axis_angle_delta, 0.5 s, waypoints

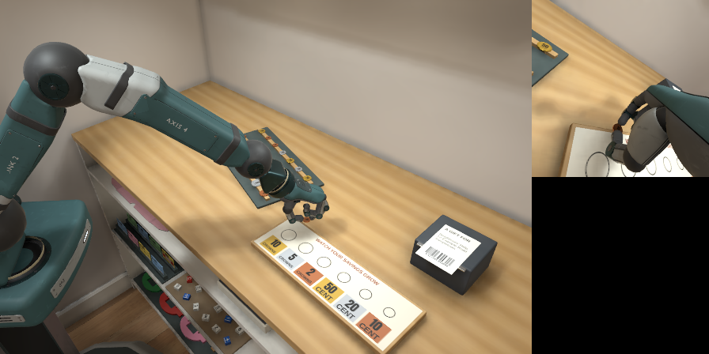R 663 130 41, 0 0 -100, 98 18 0, 5, tips 18 32 106, 18 60 108, 6 45 63. Camera 605 -563 694, -3 80 -60, 100 0 -6

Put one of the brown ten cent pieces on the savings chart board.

position: 9.8 -16.7 -0.1; rotation: -0.02 -0.01 -1.00 14.6; gripper: 0.0; thumb: 0.0 0.4 -0.3; index: 0.1 -0.6 -0.3; middle: 0.0 0.0 0.0
